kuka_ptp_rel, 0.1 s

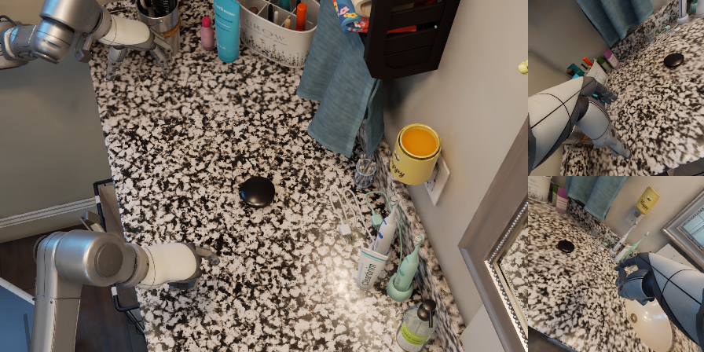R joints 47 57 -27 127 52 -98 56, 620 -265 216, 2 0 -100, 100 4 2, 0, tips 27 86 102, 31 118 131, 6 44 71, -11 41 63. L joints 44 32 -20 119 32 -115 47, 638 221 174, -5 0 -100, -100 -5 5, 97, tips 9 5 134, 25 -108 136, 6 -108 135, -11 -109 131. Torso joints 732. Camera 613 -776 1413, 14 48 -86, 96 -27 1

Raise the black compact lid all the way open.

R: PTP_REL {A1 -1.04, A2 -1.07, A3 -1.22, A4 -0.24, A5 -2.53, A6 2.55, A7 -1.12}
L: PTP_REL {A1 3.14, A2 0.23, A3 -4.13, A4 -2.67, A5 2.06, A6 0.75, A7 4.90}
L: GRIP(90.3)
L: SET_thumb({thumb_x -0.2, thumb_y -1.8, thumb_z 0.8})
L: SET_ring({ring_x 0.0, ring_y 1.2, ring_z 0.0})
